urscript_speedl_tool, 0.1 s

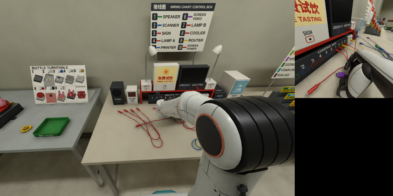R 164 603 623, -17 86 48, 94 -1 34, 21, tips 24 37 155, 24 96 157, 9 62 105, -14 57 94, -30 56 84. Base. Head -3 37. Camera 622, 0 60 80, 100 0 0

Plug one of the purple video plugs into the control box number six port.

speedl(in_tool([0.000, 0.012, 0.016, 0.00, 0.00, 0.00]), a=5)
rq_move(215)
set_thumb([0.000, 0.000, 0.000])
set_index([0.000, 0.000, 0.000])
set_middle([0.000, 0.000, 0.000])
set_ring([0.000, 0.000, 0.000])
set_little([0.000, 0.000, 0.000])
set_base([0.000, 0.000, 0.00])
set_head([0.00, 0.00])
